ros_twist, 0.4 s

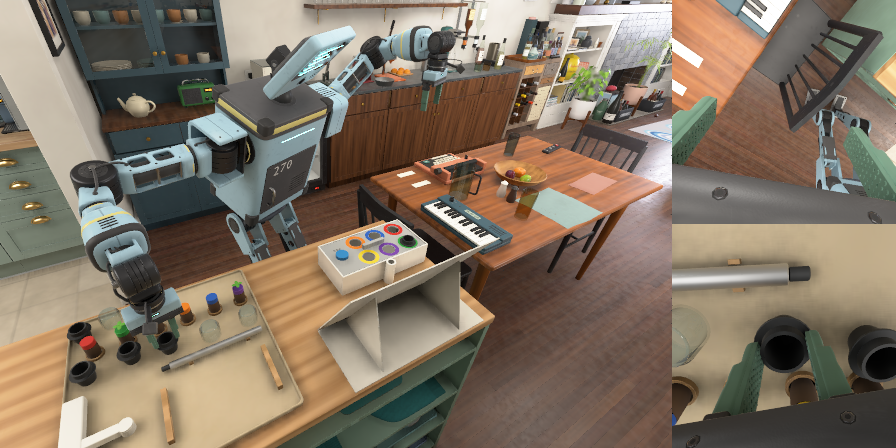R 280 -664 55, 0 0 -100, -25 -97 0, 37. L 425 440 389, 0 0 -100, 0 -100 0, 110. Base. Camera 899 -831 756, -47 66 -58, 81 59 1

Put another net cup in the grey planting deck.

right_twist: {linear: {x: 0.033, y: 0.095, z: 0.136}, angular: {x: 0.00, y: -0.01, z: 0.02}}
right_gripper: {position: 0.000}
left_twist: {linear: {x: 0.000, y: 0.000, z: 0.000}, angular: {x: 0.00, y: 0.00, z: 0.00}}
left_gripper: {position: 0.110}
cmd_vel: {linear: {x: 0.000, y: 0.000}, angular: {z: 0.000}}
